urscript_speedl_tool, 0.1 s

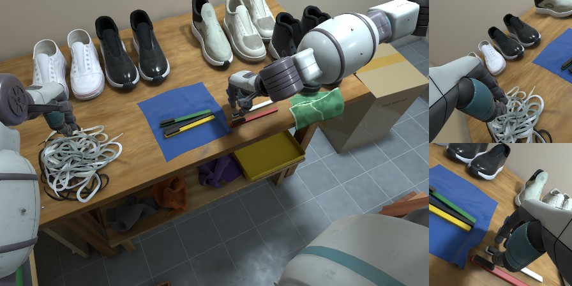R 87 692 605, -2 100 4, -44 -5 90, 19, tips 21 38 154, 30 77 155, 5 77 154. L -342 558 416, 0 100 -1, 21 -1 -98, 0, tips 21 -51 153, 30 -66 155, 6 -66 154. Base. Camera 1495, 1 83 56, 100 -1 0

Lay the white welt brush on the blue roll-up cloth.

speedl(in_tool([-0.008, -0.007, 0.020, 0.00, 0.00, 0.00]), a=5) # right
rq_move(211) # right
set_thumb([0.000, 0.000, 0.000]) # right
set_index([0.000, 0.000, 0.000]) # right
set_middle([0.000, 0.000, 0.000]) # right
speedl(in_tool([0.000, 0.000, 0.000, 0.00, 0.00, 0.00]), a=5) # left
rq_move(255) # left
set_thumb([0.000, 0.000, 0.000]) # left
set_index([0.000, 0.000, 0.000]) # left
set_middle([0.000, 0.000, 0.000]) # left
set_base([0.000, 0.000, 0.00])
